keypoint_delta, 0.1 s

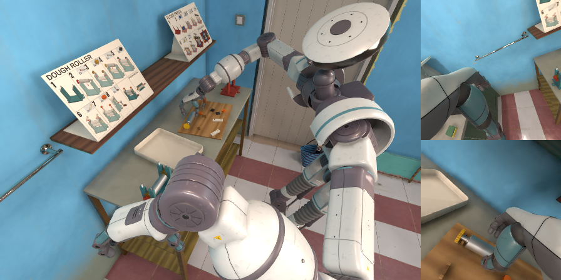R -132 912 1293, 0 100 -1, -97 0 26, 62, tips 21 17 153, 33 99 154, 9 99 154. L -137 501 222, 0 100 0, 100 0 -1, 119, tips 21 14 152, 30 -130 154, 6 -130 154. Base. Camera 1796, 0 67 75, 100 0 0

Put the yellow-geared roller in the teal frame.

R500505500496500501504500499t500504500i500498500m500498500 L500500500499500500499500500 B500500500
